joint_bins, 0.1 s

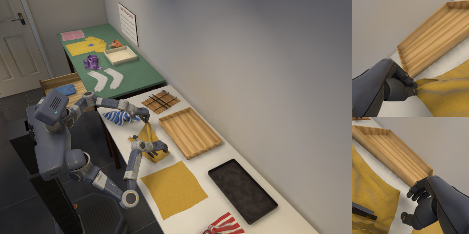R joints 45 61 -75 104 31 -71 42, 571 -142 886, 22 4 -98, 96 14 22, 35, tips 15 22 124, 21 72 125, 4 72 125, -12 72 122, -28 75 109. L joints 40 82 -82 93 47 -67 52, 610 144 917, 16 -1 -99, -99 7 -16, 0, tips 15 -39 126, 21 -51 126, 5 -48 126, -12 -46 122, -27 -49 109. Torso joints 485. Base. Camera 109 -1141 2159, 38 65 -66, 86 -50 0

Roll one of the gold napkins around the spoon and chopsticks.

127 126 126 127 122 130 131 94 128 128 128 128 128 128 128 128 128 128 128 128 128 128 128 130 129 129 129 130 129 125 0 128 128 128 128 128 128 128 128 128 128 128 128 128 128 128 128 128 128 128
